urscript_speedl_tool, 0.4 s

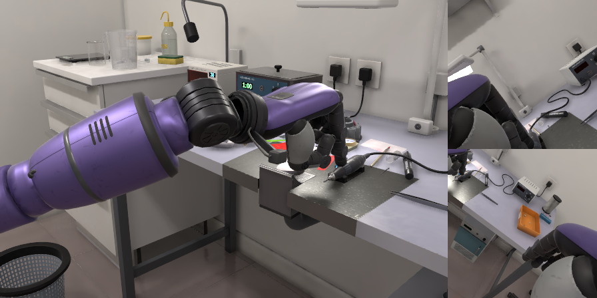R 191 169 210, 0 100 0, 76 0 65, 168, tips 26 -18 216, 37 182 218, 7 183 219, -22 184 213, -49 181 180. L 230 308 816, 51 78 37, -62 62 -47, 0, tips 37 -77 140, 30 -85 218, 10 -76 130, -18 -70 116, -39 -68 104. Camera 352, 0 33 94, 100 1 0

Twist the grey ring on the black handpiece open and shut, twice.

speedl(in_tool([0.000, 0.000, 0.000, 0.00, 0.00, 0.00]), a=5) # right
rq_move(0) # right
set_thumb([0.000, 0.000, 0.000]) # right
set_index([0.000, 0.000, 0.000]) # right
set_middle([0.000, 0.000, 0.000]) # right
set_ring([0.000, 0.000, 0.000]) # right
set_little([0.000, 0.000, 0.000]) # right
speedl(in_tool([-0.028, -0.012, -0.024, 0.00, 0.00, 0.00]), a=5) # left
rq_move(255) # left
set_thumb([0.000, 0.000, 0.000]) # left
set_index([0.000, 0.002, -0.003]) # left
set_middle([0.000, 0.000, 0.000]) # left
set_ring([0.000, 0.000, 0.000]) # left
set_little([0.000, 0.000, 0.000]) # left
